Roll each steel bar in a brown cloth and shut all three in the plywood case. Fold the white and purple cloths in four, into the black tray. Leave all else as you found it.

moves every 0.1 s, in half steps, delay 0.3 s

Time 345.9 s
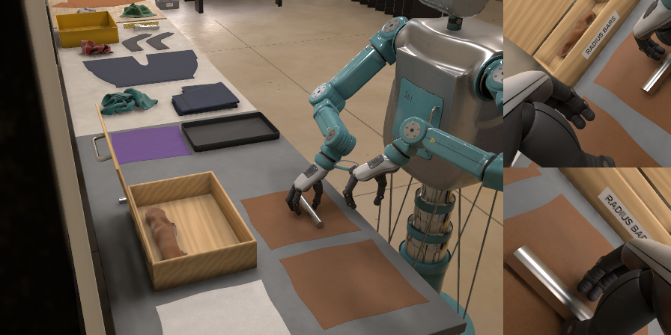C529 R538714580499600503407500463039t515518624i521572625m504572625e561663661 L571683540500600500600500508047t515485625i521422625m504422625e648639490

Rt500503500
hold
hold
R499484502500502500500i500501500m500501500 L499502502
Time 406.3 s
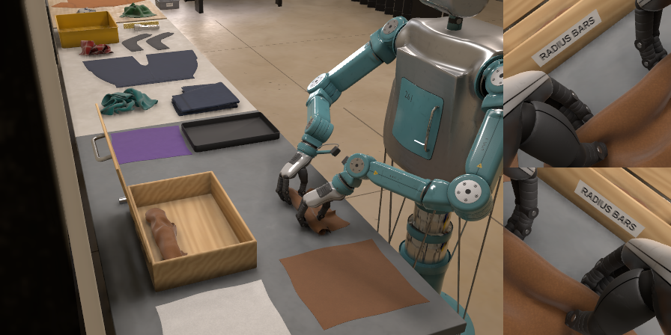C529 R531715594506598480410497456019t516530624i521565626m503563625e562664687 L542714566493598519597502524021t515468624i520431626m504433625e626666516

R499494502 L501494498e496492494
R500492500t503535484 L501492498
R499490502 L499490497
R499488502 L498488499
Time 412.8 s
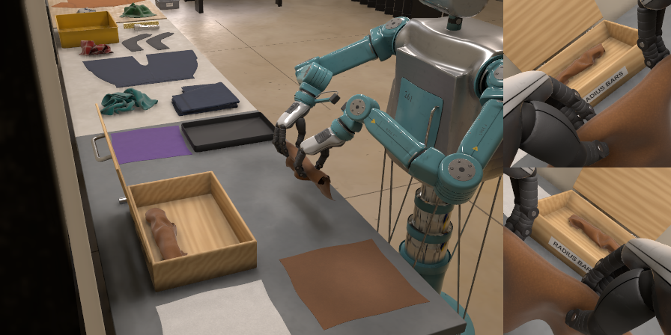C529 R528674592507598481410498456019t516531624i521565626m504563626e550647684 L538673564493598519597502525019t517468624i523433626m505435625e614650510

Lt503464483 B501500500
B503500500
B505500500
L500498500 B506500500
B507500500
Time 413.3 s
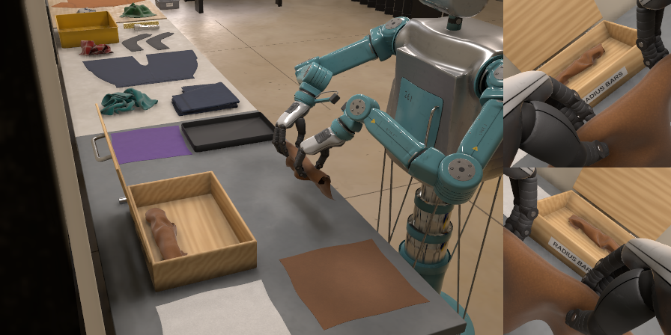C529 R527673592507598480410498456019t516531624i521565626m504563626e549647683 L538673564493598519597502525019t517468624i523433626m504435625e614650510

R502496501 L502494501 B508500500
B509500500
B510500500
B510500501
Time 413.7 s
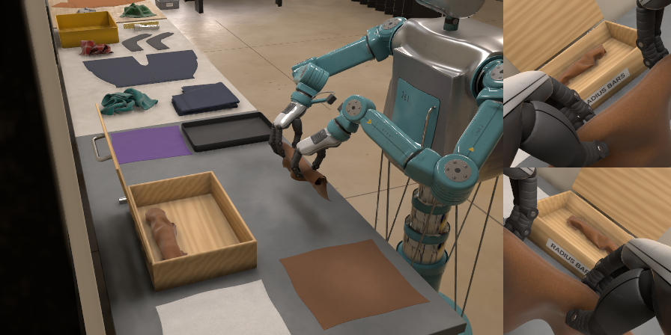C529 R524673591507598481410498456019t516531624i521565626m504563626e546647682 L535673563493598519597502525019t517468624i523434626m504435625e611650509

B510500501
B510500500
B509500500
B508500500
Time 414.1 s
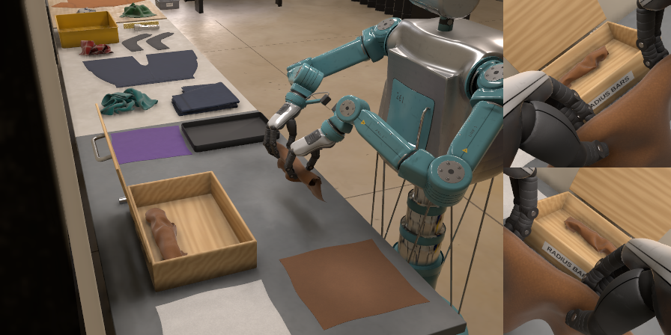C529 R520673589507598481410498456019t516531624i521565626m504563626e542647681 L531673561493598519597502525019t517468624i523434626m504435625e607650508

B507500500
B507500500
B506500500
B504500500
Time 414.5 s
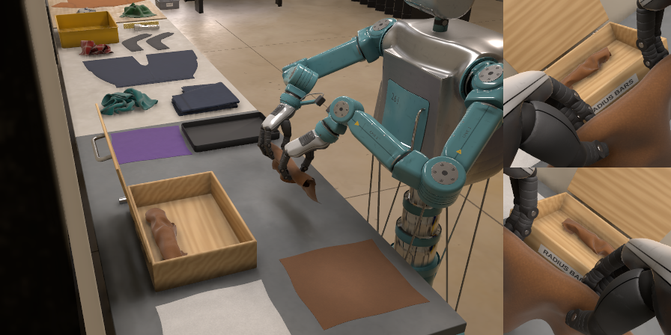C529 R517673588507598480410498456019t516531624i521565626m504563626e539647679 L527673560493598519597502525019t517468624i523434626m504435625e603650506

hold
hold
B501500500
B503500500
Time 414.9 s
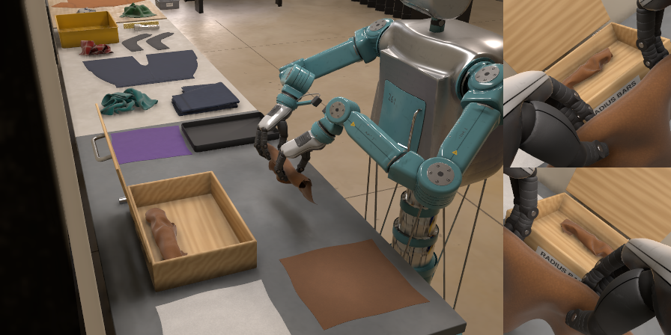C529 R515673588507598481410498456019t516531624i521565626m504563626e537647679 L525673559493598519597502525019t517468624i523434626m504435625e601650506

B504500500
B506500500
B507500500
B508500501
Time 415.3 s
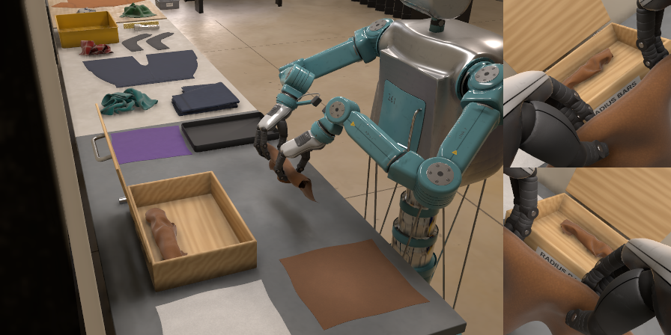C529 R514673587507598480410498456019t516531624i521565626m504563626e536647679 L525673559493598519597502525019t517468624i523434626m504436625e601650505

B509500501
B509500500
B510500500
B510500500
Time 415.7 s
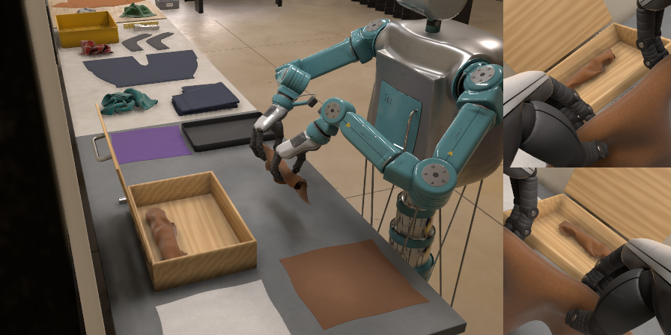C529 R511673586507598480410498456019t516531624i521565626m504563626e532647677 L521673557493598519597502525019t517468624i523434626m504436625e597650504

B510500500
B509500500
B508500500
B507500500
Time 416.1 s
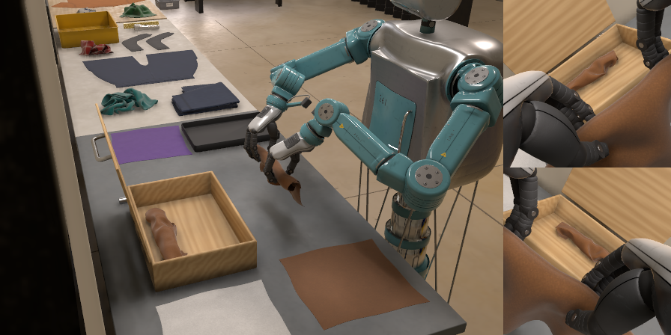C529 R507673584507598481410498456019t516531624i521565626m504563626e529647676 L518673556493598519597502525019t517468624i523434626m504436625e594650503

B506500500
B505500500
B504500500
hold
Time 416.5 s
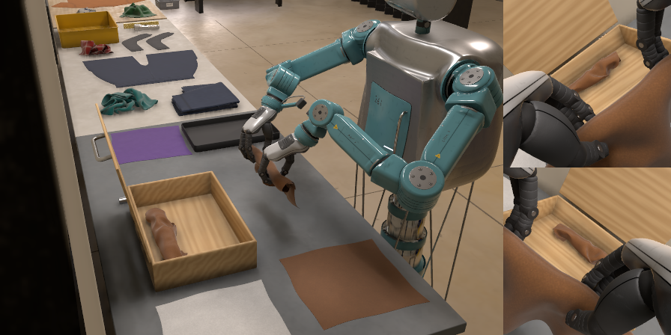C529 R503673583507598481410498456019t516531624i521565626m504563626e525647674 L514673555493598519597502525019t517468624i523434626m504436625e590650501

hold
B501500501
B503500501
B505500500
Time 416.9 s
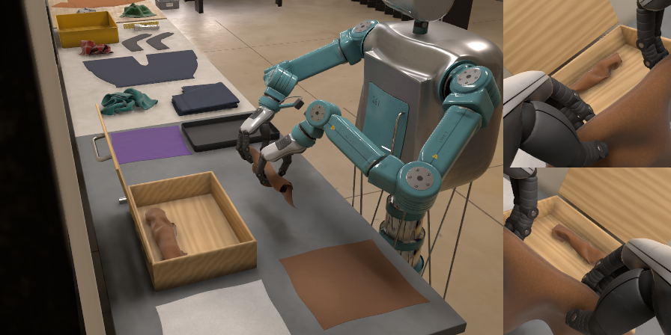C529 R502673583507598481410498456019t516531624i521565626m504563626e524647674 L513673554493598519597502525019t517468624i523434626m504436625e589650501

B506500500
B507500500
B508500500
B509500500
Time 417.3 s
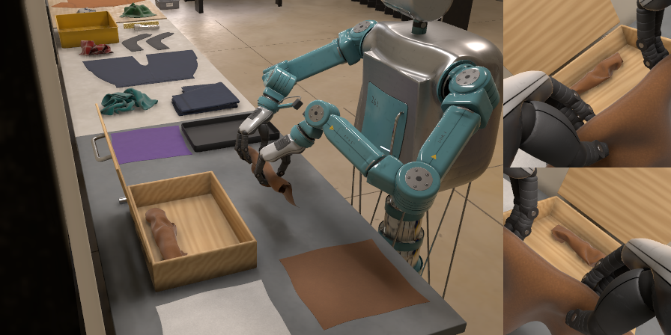C529 R501673582507598481410498456019t516531624i521565626m504563626e523647673 L512673554493598519597502525019t517468624i523434626m504436625e588650501

B510500500
B510500500
B510500500
B509500500
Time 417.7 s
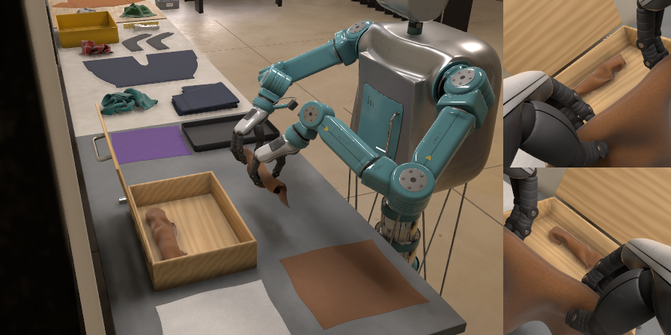C529 R498673581507598481410498456019t516531624i521565626m504563626e520647672 L508673553493598519597502525019t517468624i523434626m504436625e585650499

B509500501
B509500501
B508500500
B506500500
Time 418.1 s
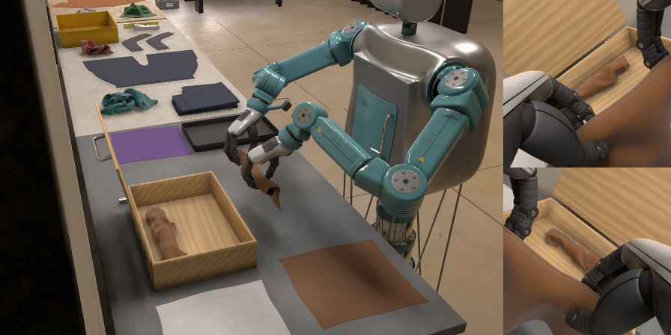C529 R493673579507598481410498456019t516531624i521565626m504563626e515647671 L504673551493598519597502525019t517468624i523434626m504436625e581650498

B505500500
B504500500
hold
hold
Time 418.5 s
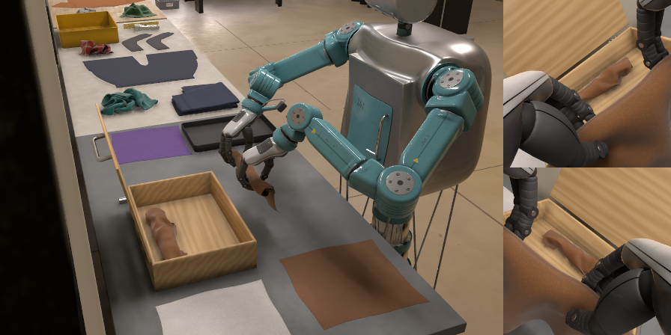C529 R490673578507598481410498456019t516531624i521565626m504563626e512647669 L501673550493598519597502525019t517468624i523434626m504436625e577650496

B501500500
B503500500
B505500500
B506500500
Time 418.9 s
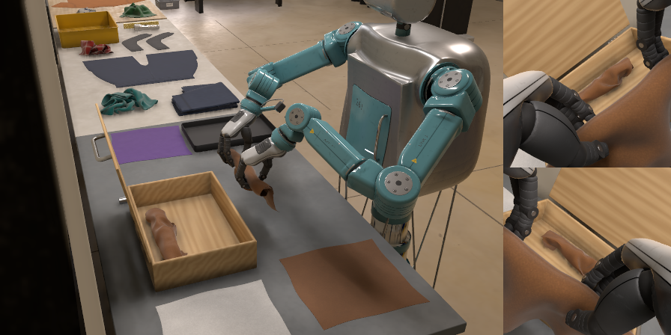C529 R490673578507598481410498456019t516531624i521565626m504563626e511647669 L500673549493598519597502525019t517468624i523434626m504436625e576650496

B507500500
B508500500
B509500500
B509500500
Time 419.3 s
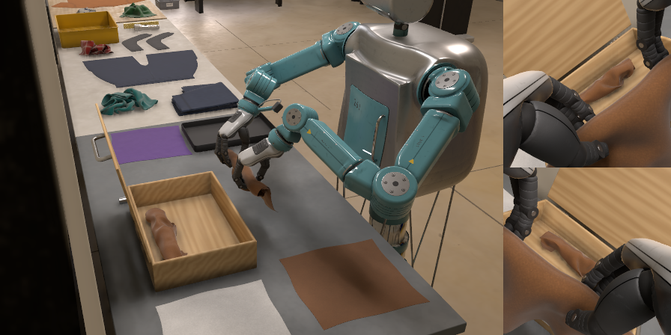C529 R487673577507598481410498456019t516531624i521565626m504563626e509647668 L498673549493598519597502525019t517468624i523434626m504436625e575650496

B510500501
B510500501
B509500500
B509500500
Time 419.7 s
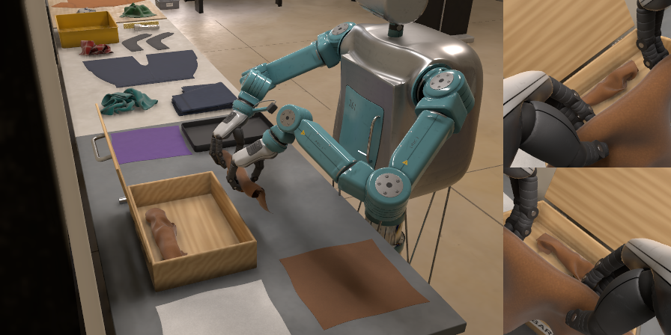C529 R484673575507598481410498456019t516531624i521565626m504563626e506647667 L494673547493598519597502525019t517468624i523434626m504436625e571650494

B508500500
B507500500
B505500500
B504500500
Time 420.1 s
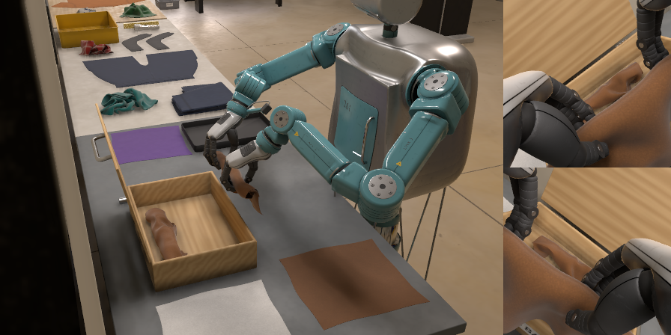C529 R480673574507598481410498456019t516531624i521565626m504563626e502647665 L491673546493598519597502526019t517468624i523434626m504436625e567650493

hold
hold
hold
hold
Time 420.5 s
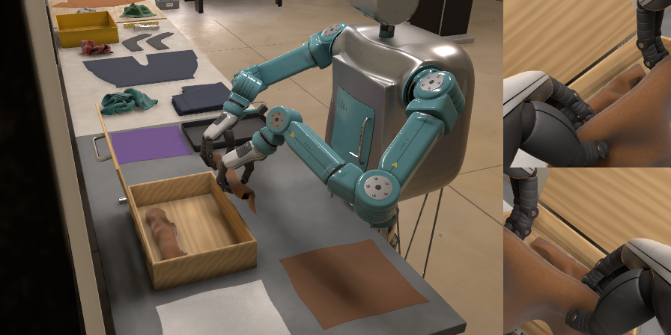C529 R478673573507598481410498456019t516531624i521565626m504563626e499647664 L488673545493598519597502526019t517468624i523434626m504436625e565650492

hold
hold
hold
hold
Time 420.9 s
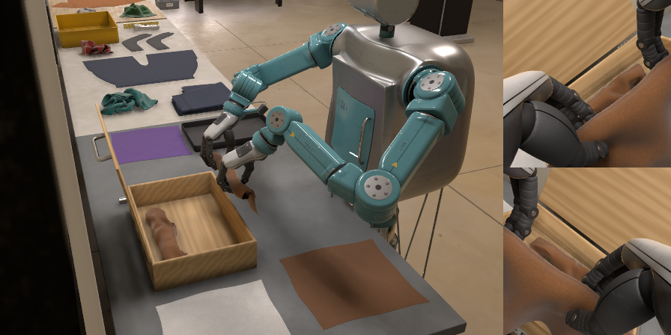C529 R478673573507598481410498456019t516531624i521565626m504563626e499647664 L489673545493598519597502526019t517468624i523434626m504436625e565650492

hold
hold
hold
hold
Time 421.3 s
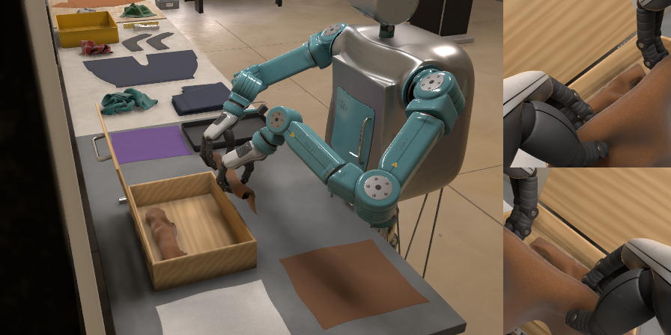C529 R478673573507598481410498456019t516531624i521565626m504563626e499647664 L489673545493598519597502526019t517468624i523434626m504436625e565650492

hold
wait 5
R478498495498500504500 L478498495499500502500
R454500490498500506500 L455498488498500506500
R443500487498500506500 L443500485497502507500
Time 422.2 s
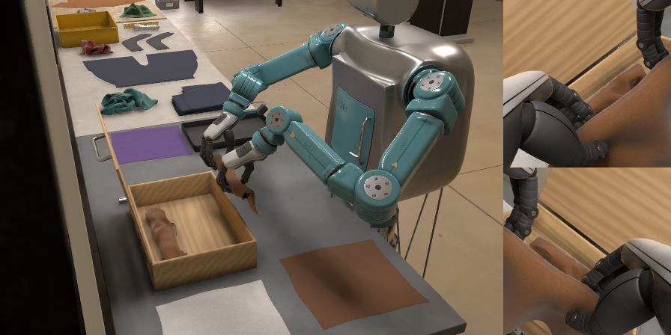C529 R478673573507598481410498456019t516531624i521565626m504563626e499647664 L488673545493598519597502526019t517468624i523434626m504436625e565650492

R447502486498500506500 L445502486499502508500
R451502488497500507500 L450502485499500508500
R453502487497500507500 L453502487497500507500
R455504488499500508500 L455502488497500507500
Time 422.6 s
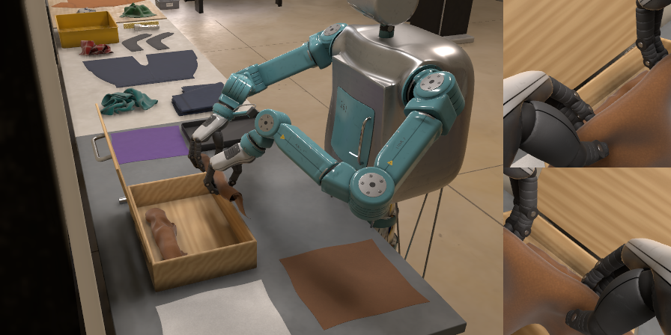C529 R468674571504598479410494456019t516531624i521565626m504563626e499647663 L479674542490598518597505525019t517468624i522434626m504436625e562649494

R456506486499500508500 L456504486497500507500
R459508485496500509500 L459508485499500508500
R460514486496500509500 L460514486498502510500
R460522487497500507500 L460522486496500509500
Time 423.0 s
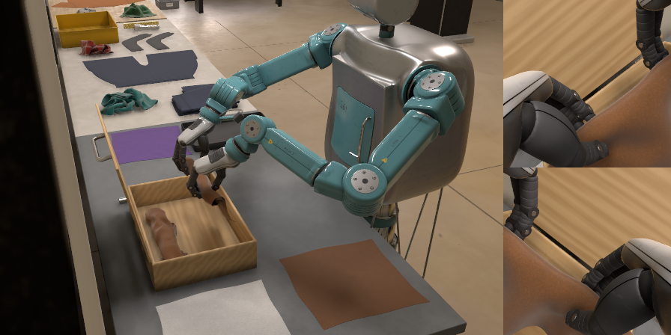C529 R458675568499598478411489456019t516531624i521565626m504563626e498646660 L469675540485598516596510525019t517468624i522434626m504436625e559648497

R459528485497500507500e501502483 L459528485497500507500
R459534485497500507500 L460534486499500508500
R462536486497500507500 L462538486499500508500e491504516
R468540489497500507500 L468540489497500507500
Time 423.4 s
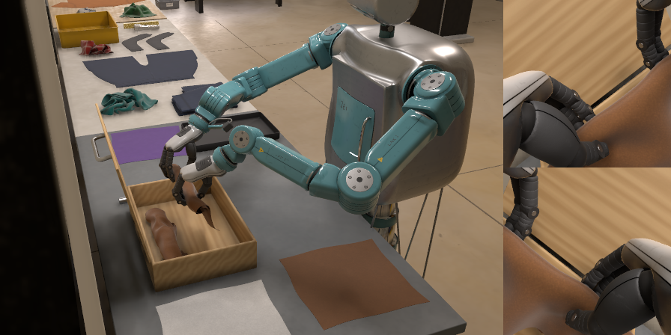C529 R449679564494597476412484456019t516531624i521565626m504563626e498647656 L460679536480597514596516525018t517468624i522434626m504436625e557649500

R473538491496500509500 L474538489496500509500
R481538494496500509500 L483538493497500507500
R488534497497500507500 L489536495497500507500
R496530500 L496532498
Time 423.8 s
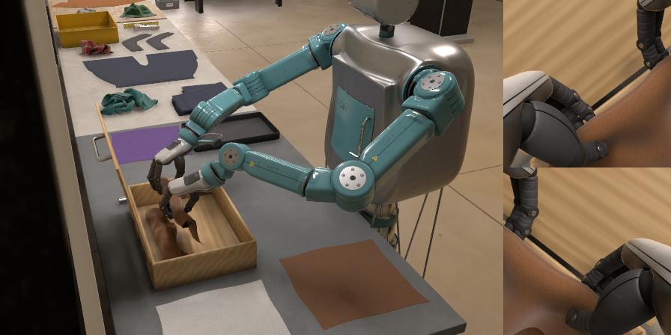C529 R440689561488596473413477457019t516531624i521565626m504563626e500649651 L451688533474596512594522524018t517468624i522434626m504436625e554651504

R504530502 L504530502
R507526503 L508526501
R509524504 L510522502
R511520505 L512520503
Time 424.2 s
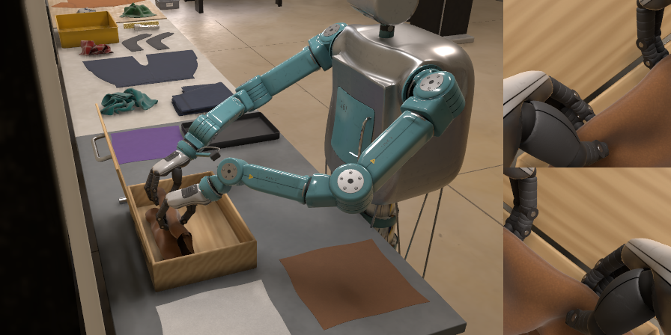C529 R439696561485595472413474457019t516531624i521565626m504563626e502653649 L449696532471595511594526524018t517468624i522434626m504436625e555654507

R513518505 L513518505
R515516506 L515516506
R517514507 L517514505
R517512507 L519512506
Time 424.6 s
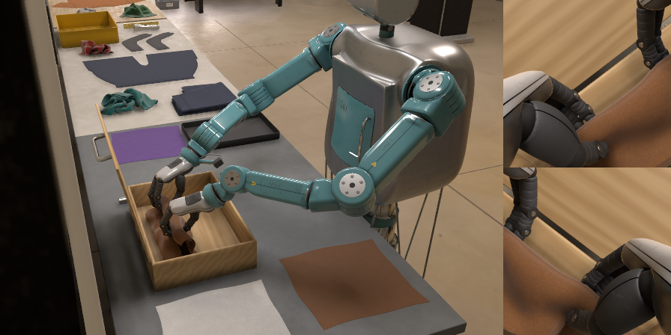C529 R441701561485595472414474457019t516531624i521565626m504563626e503655649 L451700533471595511594526524018t517468624i522434626m504436625e556656507

R518514508 L521514507
R518514508 L519514506
R518514508e505508513 L519512506
R518512508e504506510 L519512506
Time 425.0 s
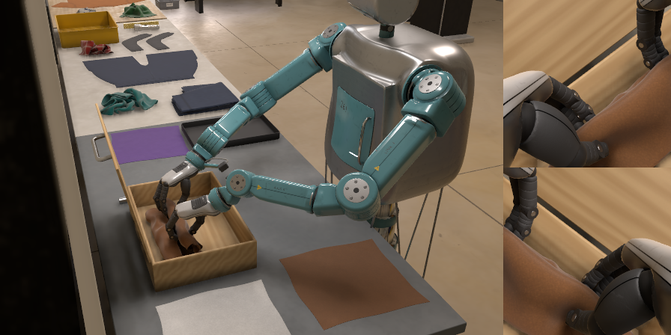C529 R445705563485595472414474457019t516531624i521565626m504563626e506659652 L455705535471595511594526524018t517468624i522434626m504436625e560660507

R517512507e507508509 L517512505
R517514507e508510508 L517514505
R517514507e507510509 L517514505
R517512507e507510509 L517514505
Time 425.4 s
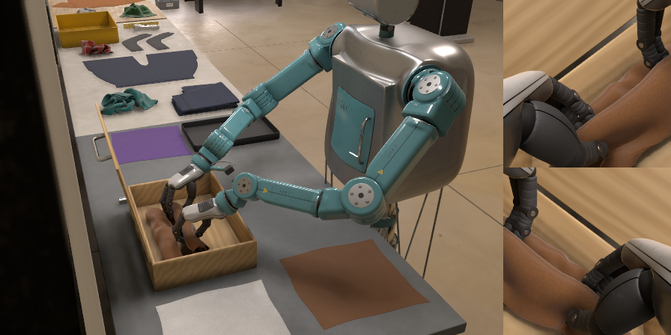C529 R448708564485595472414474457019t516531624i521565626m504563626e507660654 L459707536471595511593526524018t517468624i522434626m504436625e562662507

R517512507e508510508 L517512505
R509506504e505506504 L510506502
R504502502e500502500
Re498500499
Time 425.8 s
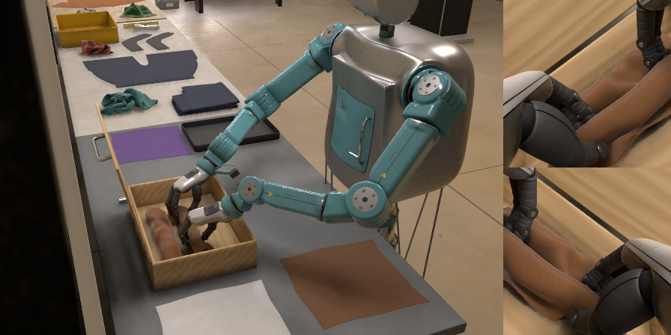C529 R452711565485595472414474457019t516531624i521565626m504563626e509663656 L462711537471595511594526524018t517468624i522434626m504436625e566665506

L502500501
hold
hold
hold
Rt502530488i499478491m501489495 Lt502469487i498522492m500509496
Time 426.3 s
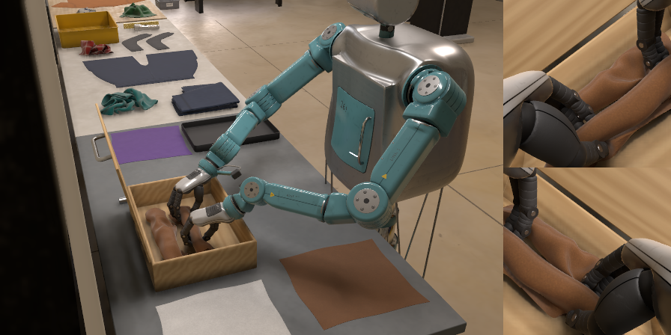C529 R452711566485595472413474457019t516531624i521565626m504563626e509663657 L463711537471595511594526524018t517468624i523434626m504436625e566665506

Rt502525491i499480493m501490496 Lt501473489i498520493m500508497
R500500500t501523492i499482494m501491496 L500502500t501475491i498518494m500507497
Rt500514496i500489497m500495498 Lt500486496i498512497m500504499
Rt499501499i500499499m500502499 Lt499500499i499503499m500499500
Rt499497500i500502499m500503499 L501500498t499504500i499500500m500498501
Rm500503499 Lt498504500m500498500
Rm500502500 Lt498504500i500501499
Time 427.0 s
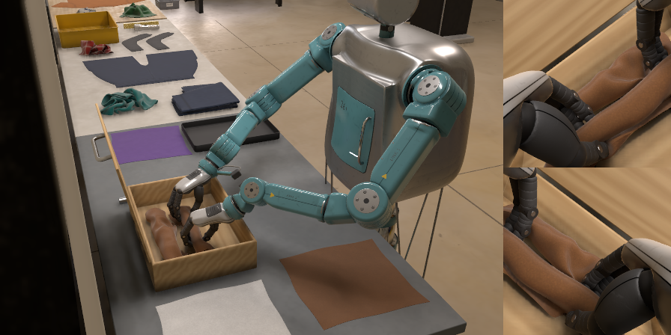C529 R452712566485595472413474457019t516530624i521565626m504563626e509663656 L463711537471595511594526524019t516469624i522434626m504435625e566665507

Rt499497500i501502500m500503500 Lt498506500i500499499m500497500
R498500499 L500500500t498506500m500497500
Rt500498500 Lm500499500
Lt498505501
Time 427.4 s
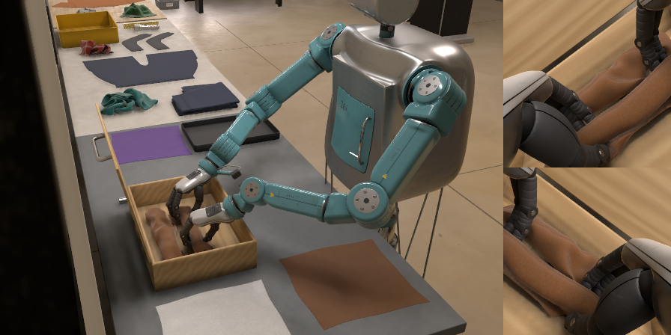C529 R452711566485595472414474457025t515527624i521567625m504567625e509663656 L463711537471595511594526524025t516472624i521432626m504433625e566665506

Rt500497500i500502500m500502500 Lt498507501i500498500m500498500
L498502499m500498500
R498498499t500494500i499504500m500504500 L498502499t499509500i500496500m500496500
Rt500494500 Lt499509500
